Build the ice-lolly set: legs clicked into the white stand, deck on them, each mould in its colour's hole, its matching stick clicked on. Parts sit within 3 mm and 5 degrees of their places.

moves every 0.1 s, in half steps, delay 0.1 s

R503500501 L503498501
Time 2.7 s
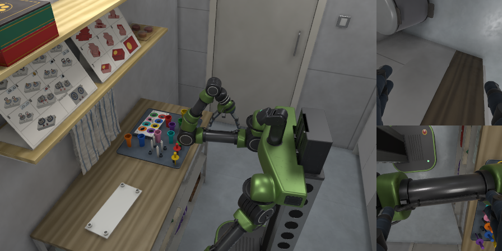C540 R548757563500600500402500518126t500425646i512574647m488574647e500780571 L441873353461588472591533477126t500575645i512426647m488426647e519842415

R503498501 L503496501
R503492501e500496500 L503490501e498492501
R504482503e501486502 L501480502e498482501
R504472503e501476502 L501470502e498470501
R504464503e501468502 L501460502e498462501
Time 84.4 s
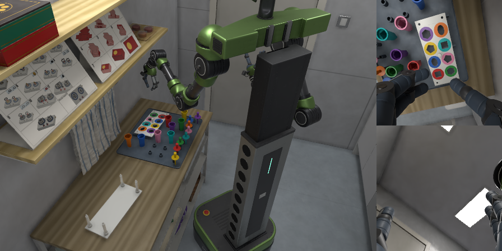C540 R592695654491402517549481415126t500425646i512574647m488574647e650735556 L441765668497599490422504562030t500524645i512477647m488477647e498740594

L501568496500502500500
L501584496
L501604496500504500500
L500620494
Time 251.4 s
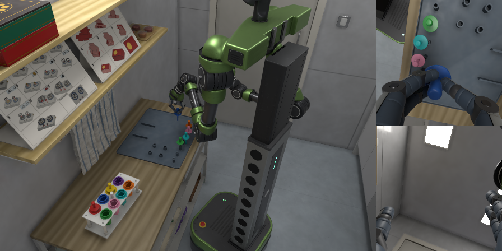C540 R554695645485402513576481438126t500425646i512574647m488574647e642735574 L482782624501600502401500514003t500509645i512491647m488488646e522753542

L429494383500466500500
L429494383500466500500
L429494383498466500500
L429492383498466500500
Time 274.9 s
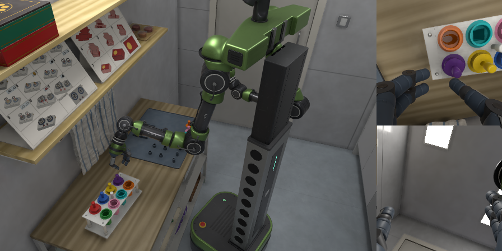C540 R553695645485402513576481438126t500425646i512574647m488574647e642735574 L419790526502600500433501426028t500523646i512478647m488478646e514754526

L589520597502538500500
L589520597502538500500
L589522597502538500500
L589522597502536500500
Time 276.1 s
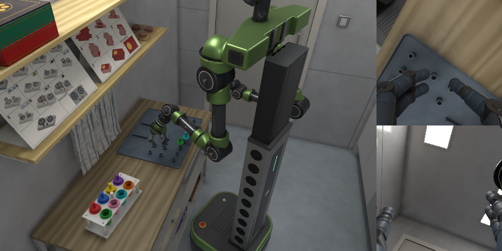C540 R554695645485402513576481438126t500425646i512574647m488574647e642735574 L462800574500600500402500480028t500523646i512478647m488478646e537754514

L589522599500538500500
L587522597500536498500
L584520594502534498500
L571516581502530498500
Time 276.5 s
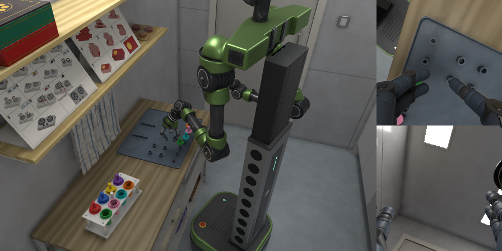C540 R554695645485402513576481438126t500425646i512574647m488574647e642735574 L477804591499600499400499503028t500523646i512478647m488478646e533754513

L557512565502524498500
L534508540
L516504518
L504502504502502500500
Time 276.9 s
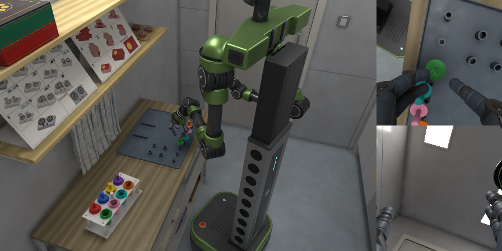C540 R554695645485402513576481438126t500425646i512574647m488574647e642735574 L488807603500600500402500518028t500523646i512478647m488478646e530755517

hold
hold
L500518498500502500500
L500538498498504498500t500497500i500503500m500503500
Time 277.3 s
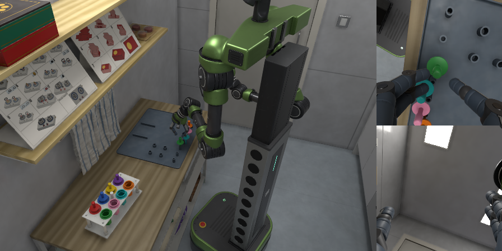C540 R554695645485402513576481438126t500425646i512574647m488574647e642735574 L488807603500600500402500519028t500523646i512478647m488478646e530755517

L500554496t500497499i500502500m500501500
L500556498t500498500i500502500m500502500
L500550498t500497499i500501500
L500538500t500499500
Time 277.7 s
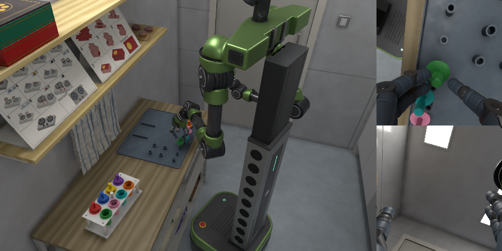C540 R554695645485402513576481438126t500425646i512574647m488574647e642735574 L488816603501600499402501520023t500521645i512480646m488480646e530755517

L500522500t500498500i500502500m500501500
L500510500t500501500i500501500
hold
Lt500496500i500504500m500503500
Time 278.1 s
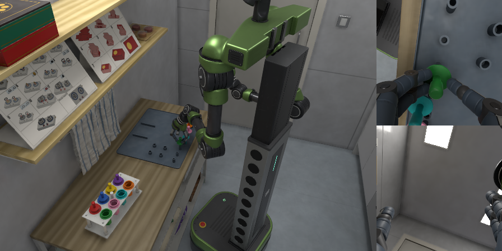C540 R554695645485402513576481438126t500425646i512574647m488574647e642735574 L488820603501600500402501520021t500519645i512482646m488481646e530755518

Lt500496500i500505500m500504500
Lm500504500
Lt500496500i500505500m500504500
Lt500496500i500505500m500504500
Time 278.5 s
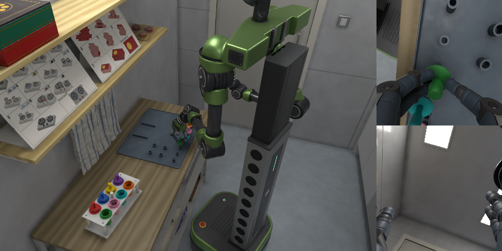C540 R554695645485402513576481438126t500425646i512574647m488574647e642735574 L488820603501600500402501520014t500516645i512486646m488484646e530755518

Lt500501500i500505500m500504500
Lt500501500i500501500m500504500
Li500499500m500504500
Lm500504500
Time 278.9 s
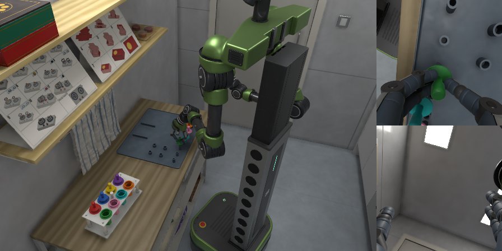C540 R554695645485402513576481438126t500425646i512574647m488574647e642735574 L488820603501600500402501520009t500515645i512490647m488488646e530755517

Lm500504500
Lm500505500
Lm500505500
Lt500498499i500502499m500501499
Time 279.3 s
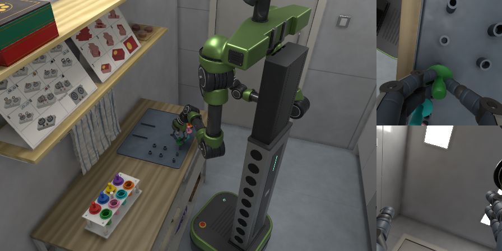C540 R554695645485402513576481438126t500425646i512574647m488574647e642735574 L488820603501600500402501520008t500516645i512488647m488492646e530755517

Lt500497499i500503499
hold
Lm500499500
hold
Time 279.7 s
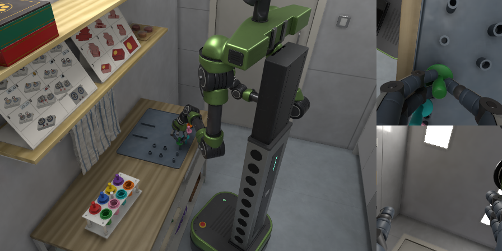C540 R554695645485402513576481438126t500425646i512574647m488574647e642735574 L488820603501600500402501520005t500514645i512490646m488494646e530755517

hold
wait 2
L498500498
hold
hold
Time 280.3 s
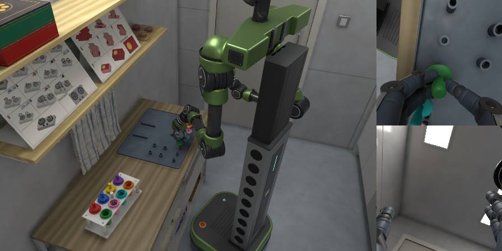C540 R554695645485402513576481438126t500425646i512574647m488574647e642735574 L488820603501600500402501520005t500514645i512490646m488494646e530755517

hold
L500474500
L500446498
L495408491502498500500
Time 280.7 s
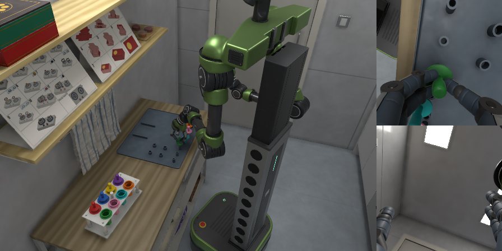C540 R554695645485402513576481438126t500425646i512574647m488574647e642735574 L488818603501600500402501520005t500514645i512490646m488494646e530755517

L488388480500494500500
L473388455500486500500
L458404431498478500500
L445432405498470500500
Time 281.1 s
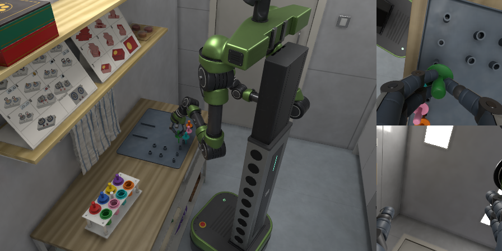C540 R554695645485402513576481438126t500425646i512574647m488574647e642735574 L486802600500600500402500517005t500514645i512490646m488494646e530755516

L434456392498464500500
L431478383498462500500
L427488383498462500500
L427492381496462500500
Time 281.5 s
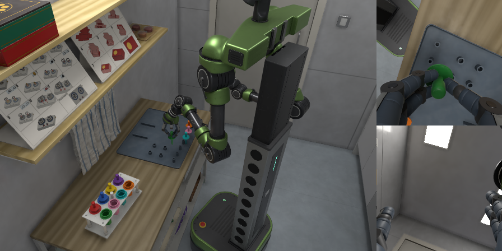C540 R554695645485402513576481438126t500425646i512574647m488574647e642735574 L474793580501600500400501495005t500514645i512490646m488494646e537754510

L425494380496462500500
L425494380496460500500
L425496380496460502500
L425494380496460502500
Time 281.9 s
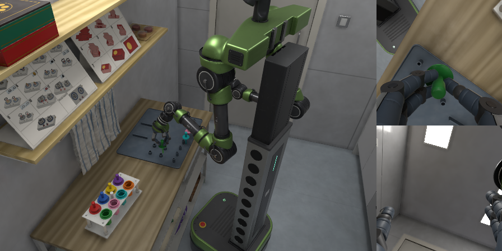C540 R554695645485402513576481438126t500425646i512574647m488574647e642735574 L462791560503600499404502473005t500514645i512490646m488494646e542753513

L425494380496462502500
L425494380496462502500
L425496380496462502500
L423494380496462502500
